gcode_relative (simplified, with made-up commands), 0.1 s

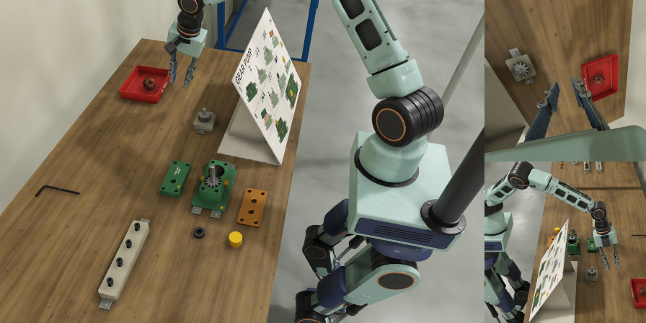R 630 -258 121, 24 -10 -97, 97 0 24, 32. Base. Camera 254 703 822, 12 -68 -72, -98 -21 3

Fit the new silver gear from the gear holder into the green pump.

G91 G1 X-19.2 Y10.9 Z-1.5 A1.2 B3.4 C-0.1 S32.0
